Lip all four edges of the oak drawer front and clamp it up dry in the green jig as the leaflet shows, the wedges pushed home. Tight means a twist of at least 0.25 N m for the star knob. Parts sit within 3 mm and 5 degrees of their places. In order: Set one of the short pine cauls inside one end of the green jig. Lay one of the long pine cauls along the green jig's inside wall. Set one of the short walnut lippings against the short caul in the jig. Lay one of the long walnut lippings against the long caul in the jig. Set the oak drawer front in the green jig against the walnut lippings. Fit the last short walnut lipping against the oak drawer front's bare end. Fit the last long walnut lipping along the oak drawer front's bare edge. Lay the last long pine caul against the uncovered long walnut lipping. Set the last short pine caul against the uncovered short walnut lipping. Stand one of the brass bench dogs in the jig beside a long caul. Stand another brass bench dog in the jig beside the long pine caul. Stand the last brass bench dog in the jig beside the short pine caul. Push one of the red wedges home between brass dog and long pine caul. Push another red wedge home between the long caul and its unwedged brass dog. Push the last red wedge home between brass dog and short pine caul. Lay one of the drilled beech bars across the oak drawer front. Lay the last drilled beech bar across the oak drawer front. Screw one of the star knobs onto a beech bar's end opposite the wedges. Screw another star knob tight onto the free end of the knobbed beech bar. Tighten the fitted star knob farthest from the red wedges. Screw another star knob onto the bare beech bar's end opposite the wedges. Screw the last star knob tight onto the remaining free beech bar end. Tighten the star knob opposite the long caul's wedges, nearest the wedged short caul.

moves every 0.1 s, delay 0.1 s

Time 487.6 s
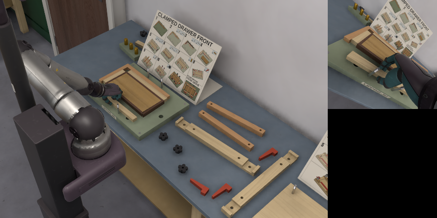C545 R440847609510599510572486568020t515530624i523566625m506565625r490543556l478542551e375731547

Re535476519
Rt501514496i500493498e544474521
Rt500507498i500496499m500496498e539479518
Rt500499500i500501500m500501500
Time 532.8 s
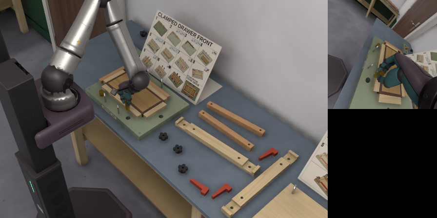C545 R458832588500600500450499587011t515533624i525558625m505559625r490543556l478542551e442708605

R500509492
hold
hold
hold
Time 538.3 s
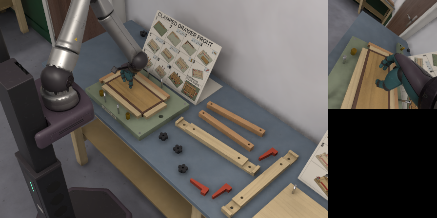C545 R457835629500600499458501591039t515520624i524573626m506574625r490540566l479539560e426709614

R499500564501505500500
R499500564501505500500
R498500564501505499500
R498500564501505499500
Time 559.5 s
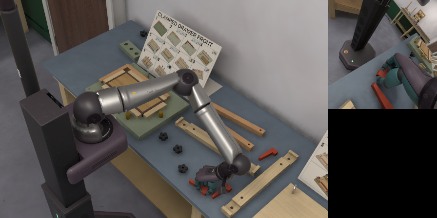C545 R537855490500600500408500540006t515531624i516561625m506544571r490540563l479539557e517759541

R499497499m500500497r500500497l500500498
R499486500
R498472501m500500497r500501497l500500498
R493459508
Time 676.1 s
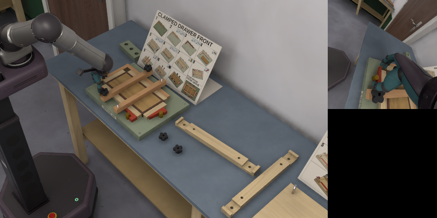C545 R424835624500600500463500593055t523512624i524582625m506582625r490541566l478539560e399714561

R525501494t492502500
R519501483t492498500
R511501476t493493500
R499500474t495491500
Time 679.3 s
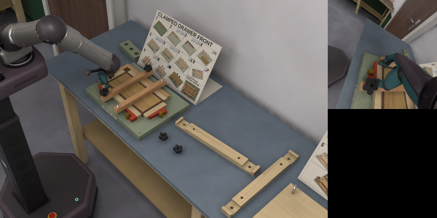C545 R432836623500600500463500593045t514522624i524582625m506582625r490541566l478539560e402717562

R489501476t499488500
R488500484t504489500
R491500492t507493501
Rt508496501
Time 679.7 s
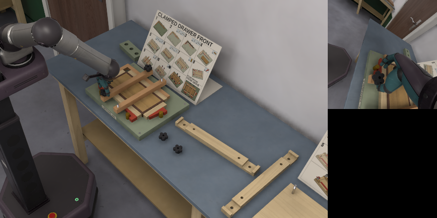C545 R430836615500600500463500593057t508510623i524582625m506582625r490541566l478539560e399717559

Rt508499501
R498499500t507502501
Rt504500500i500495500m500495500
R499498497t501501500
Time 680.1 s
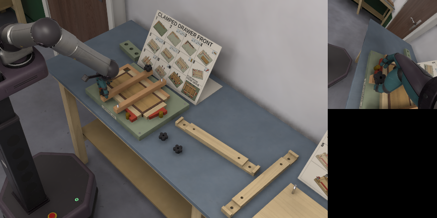C545 R430836615500600500463500593061t514506624i524581625m506581625r490541566l478539560e398717558

R500497495i500495500m500495500
R502496493i500495500m500496500
R503496493m500496500
R502497494i500496500m500496500
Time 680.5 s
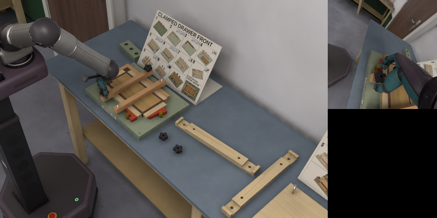C545 R430836613500600500463500593053t515506624i524574625m506575625r490541566l478539560e397716558

R500499497i500496500m500496500
Ri500496500m500496500
Ri500496500m500496500
Ri500496500m500496500
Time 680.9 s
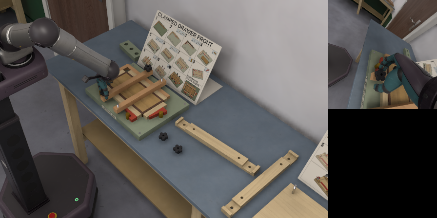C545 R430835612500600500463500593048t515507624i524569625m506570625r490541566l478539560e397716557

Ri500496500m500496500
Ri500501500m500496500
Rm500496500
Rm500496500
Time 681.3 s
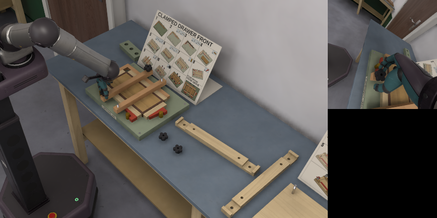C545 R430835612500600500463500593045t515507624i524568625m506565625r490541566l478539560e397716558

Rt500507500i499498500m500499500
Rt501519499i499492499m500494498r500500498l501500498
Rt502530496i498487497m499489495r500500497
R500500500500508500500t502532492i498484495m499485493r500500497l501500497
R500499500500522500500r500500497
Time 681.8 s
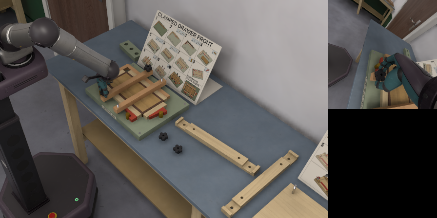C545 R430835612500600500463500593033t515517624i523566625m506563625r490541564l479539558e397716558

R500499500500536500500t502532491i498479494m500481493r500500497l501500498
R500499500500545500500t501524495i499483496m500485495r500500497l500500498
R500499500500550500500r500500497l500500498
R499500499500552500500t503529493i497483495m498485493l500500498
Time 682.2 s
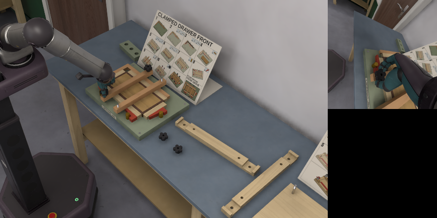C545 R431835613500600500497500600031t515517624i524565626m507562626r490540561l479539555e391714554

R499500499500553499500t504533491i497482494m498483492r500501497l500501498
R499500498500553499500t505534490i497482493m499482491l500501498
R498500499500552500500l500501498
R498500499500551500500r500501498e487522478
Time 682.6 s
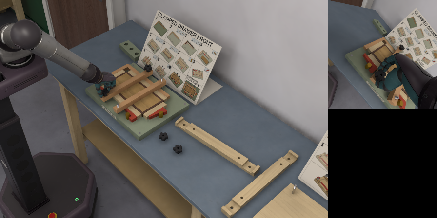C545 R432835612500600500556500583031t514517624i524565626m506562626r490541558l479540553e382713549

R497500499500550500500e497523483
R496500500500548501500e512517496
R496500500500547501500t506533490i496481493m496482491r499502499l500501500e529506514
R496500501500547500500e539503522
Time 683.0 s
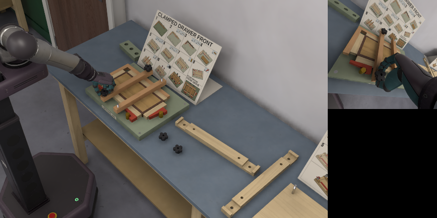C545 R432835612500600500593500537031t514518624i525565626m509562626r490542556l478541551e381720544

R496500501500547500500e542510523
R496500501500547500500e543518521
R496500501500547500500e542523521
R496500501499547501500e541525522
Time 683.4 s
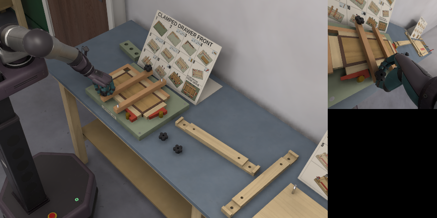C545 R432835611501600501598500482031t514518624i523566626m506562626r490543556l478542551e394723550

R495500502499547501500e538526523
R495500502500547501500t508533490i498480493e533526521
R495500502500541501500e526523518
R495500502500531501500t511532491m499479490e518517513
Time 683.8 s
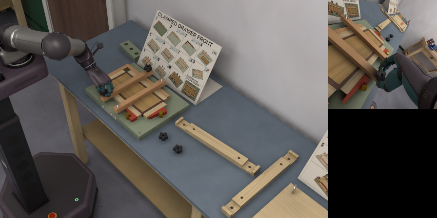C545 R432835611501600500575499433032t512518624i524565626m506564626r490543556l478542551e406731557

R495500502500523501500e512513509
R495500503500518501500t513532490m497477489e510510508
R496500503501517501500t515533490e507510504
R496500503501517501500
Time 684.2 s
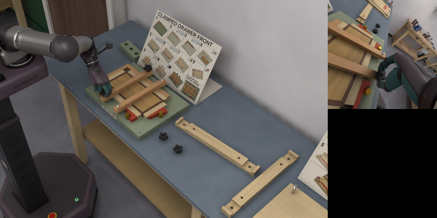C545 R432835611501600499550499414032t510518624i526565626m509565626r490543556l478542551e411736561

R495500503501517501500
R498499500500497500500t516533490i495480493
hold
hold
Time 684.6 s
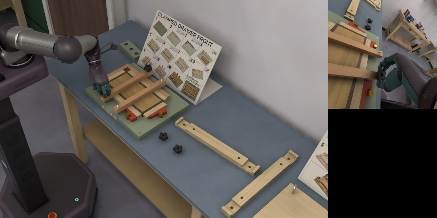C545 R432835611500600499538499408032t511518624i525565626m506565626r490543556l478542551e412737562

hold
hold
R499499500500500500500
Rt514534489m499479490
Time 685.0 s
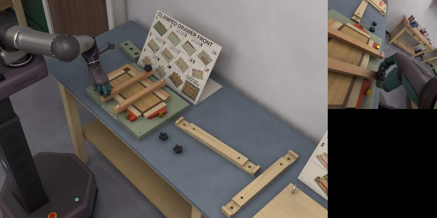C545 R432835610501600499546499411032t514517624i524565626m506563626r490543556l478542551e411736561

hold
hold
Rm503482491
hold
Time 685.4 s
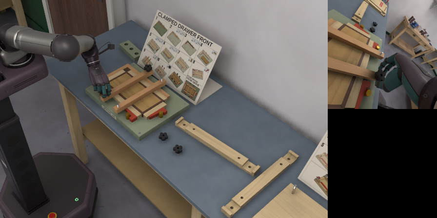C545 R432835610501600499547499412032t515516624i523564626m501562626r490543556l478542551e411735561

Rt509526494i498486495m503487494
Rt502508499i499496499m500496499
R500499503501503500500t499499500i500501500m497501500
Rt500497500i500503500m497502500
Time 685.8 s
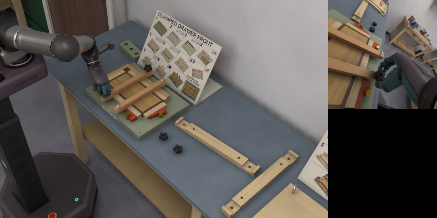C545 R432835610501600499546499411034t515515624i524565626m503563626r490543556l478542551e411735561

Rt501495500i500506500m498505500r500500501
Rt501490500i500516499m500518499l500500503
Rt500497500i500513499m502519498r500498506l501498505
Rt500502500i500507500m504511499r500499504l501497504
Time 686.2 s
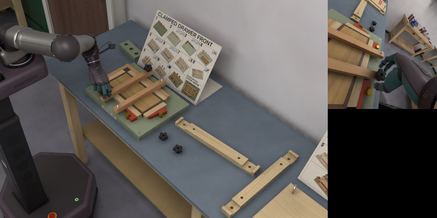C545 R432835611500600499545499410054t515508624i524578626m501576626r490543557l478542553e412736561

R499497500t500505500m504501500r500498506l501498504
R500486501500497500500t500504500i500499500r500499504l500499504
R503476503500492500500m502498500r500498503l500500502
R508477509500481500500r500500502l500500502e488479497
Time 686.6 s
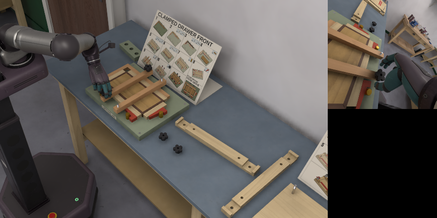C545 R432833611500600499546499411054t515512624i524580626m505581626r490541564l478539559e411735561

R513485514500471500500r500500502l501500501e489484496
R518493517500464500500e489488494
R519496518500462499500e489489494
R519497519500461499500e487489492
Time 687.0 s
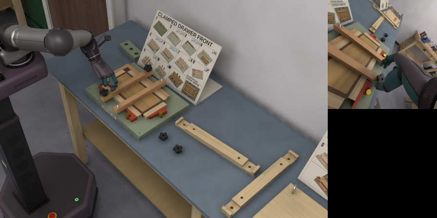C545 R437828616500600500573500431053t515513624i524580625m506581625r490540566l479539560e407728560

R519497519500461499500e486490490
R519498519500461500500e485491489
R520497519501461500500e484491489
R520498519501461500500e486492492
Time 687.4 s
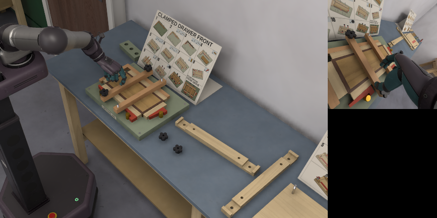C545 R444827622500600499596500472053t515513624i524580625m506581625r490540566l479539560e403725557

R520497518501461500500e487491493
R519497518500461500500e491490498
R519497518501461500500e494486504
R519498519501461500500
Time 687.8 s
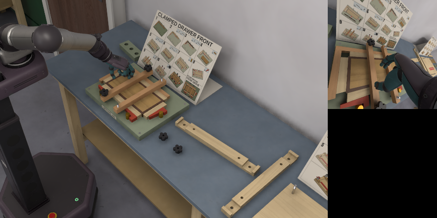C545 R451826629500600499598500518053t515513624i524580625m506581625r490540566l479539560e399721556

R519498519501462500500
R517498517501465500500
R516498515501469499500
R517496515501471499500e514459585
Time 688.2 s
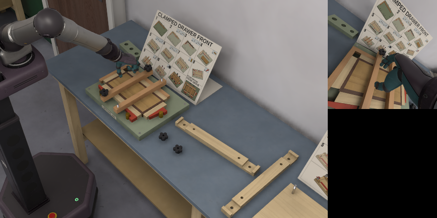C545 R457827635499600500581501559053t515513624i524580625m506581625r490540566l479539560e400712565

R519495517501468499500e515471585
R519494518500465500500e517488570
R518496518500462500500e519504549
R517497517500461500500
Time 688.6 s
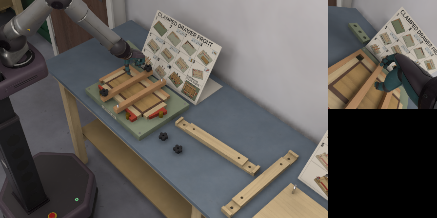C545 R464825641500600500552500585053t515513624i524580625m506581625r490540566l479539560e406701592

R517498517500461501500
R518498517500461501500
R518498518499461500500
R518498518500461500500
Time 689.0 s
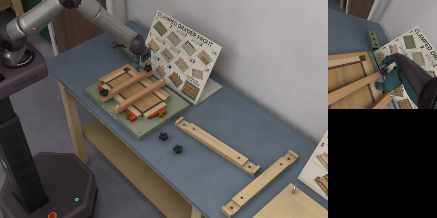C545 R471825647500600500507500600053t515513624i524580625m506581625r490540566l479539560e413707603

R518499519500462500500
R517502517500464500500
R513510514500471500500
R509515509500480500500
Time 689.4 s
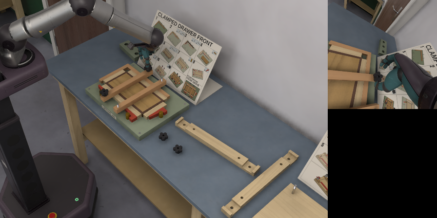C545 R477825653500600500463500593053t515513624i524580625m506581625r490540566l479539560e422719609

R504513505
hold
hold
hold
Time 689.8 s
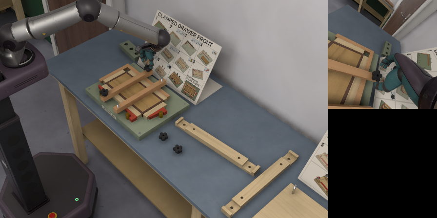C545 R479829655500600500451500587053t515513624i524580625m506581625r490540566l479539560e426728613

hold
hold
hold
R498498500
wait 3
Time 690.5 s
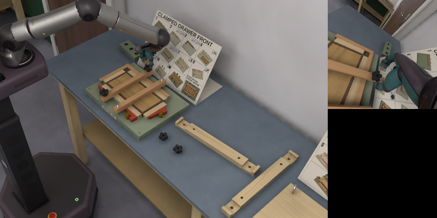C545 R479829655500600500452500588053t515513624i524580625m506581625r490540566l479539560e426728613

R499505498t500502500i500498500m500498500
R499511497t500505500i500495500m500495500
R499515497i500495500m500495500
R499514499t500505500i500495500m500495500
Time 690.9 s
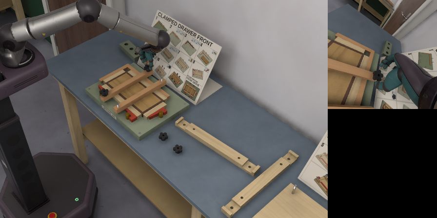C545 R479831655500600500452500588046t515516624i524577625m506577625r490540566l479539560e426729612

R499510500t500504500i500495500m500495500
R499506500t500504500i500495500m500495500
Rt499504500i500495500m500495500
Rt499504500i500495500m500495500
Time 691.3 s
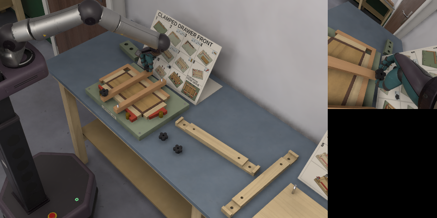C545 R479835655500600500452500588036t515520625i524571625m506571625r490540566l479539560e427732612

Rt500499500i500499500m500495500
Rt500502500i500498500m500499500
Rt501515497i499493498m500495498r500500499l500500499
Rt503527492i498487496m499490495r500500497l500500497
Rt503525493m499489496l501500497
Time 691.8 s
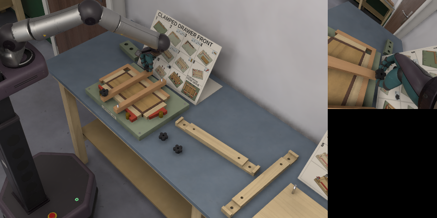C545 R479835655500600500452500588031t514523624i524568625m506568625r490540565l479539559e427732612

R499499500500502500500t504527491i498487496m500488495r500500497
R498499501500513500500t504529490i498484495m500488495r500500497l501501497
R499499501500527500500t505532489i497483495m500487495e492480493
R499498501500540500500m500488495r500500497l500500498
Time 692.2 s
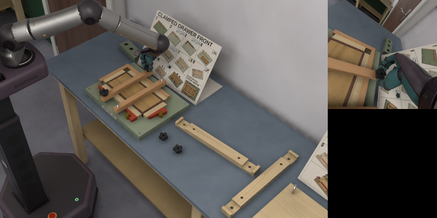C545 R479835654500600500459500591027t513525624i525568625m506565624r490540561l479539555e427731612

R500499501500548499500t508532488r500501497l500500498
R500499500500552499500l500500498
R500498500500553499500
R501498500500554500500t510532488r500501498l500501498
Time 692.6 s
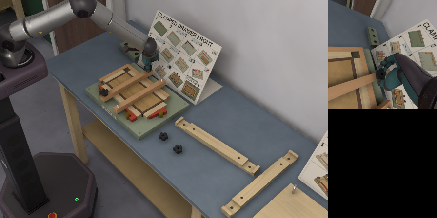C545 R479835655500600500512500599027t510525624i525568625m506565624r490541558l479540553e422721608

R501498500500553500500
R501498499500553499500
R501499499500552499500t512533488r499501499l500501499
R501499498500550499500e500505475
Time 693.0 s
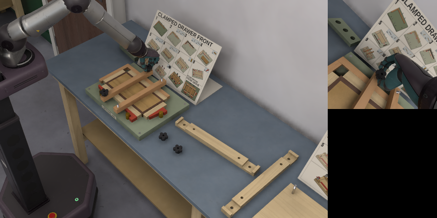C545 R479835655500600500568500574027t510524624i525568625m506565624r490542557l478541551e418714605

R500499498500549500500e503510479
R500498498499548500500t514533488i497483495
R500498497499548500500e506508508
R500498497499548500500
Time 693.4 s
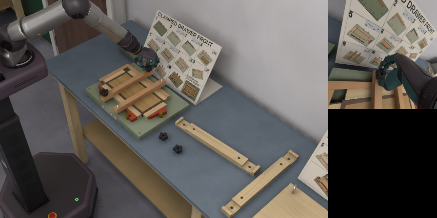C545 R480835655499600500597501525027t510524624i525568625m506566624r489542556l478541551e418715599

R500499497500546499500
R499499497499538499500t516533487i495482494r500501500
R499499497499528500500
R499499497499521500500t518533487
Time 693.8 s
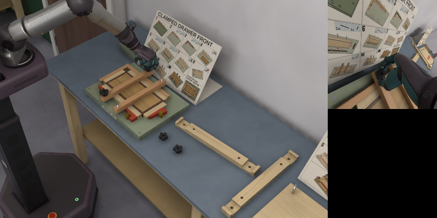C545 R480835655500600501597500477027t509525624i525568625m507566624r490543556l478541551e420718606

R499499499500495500500
Rt519533487
hold
hold
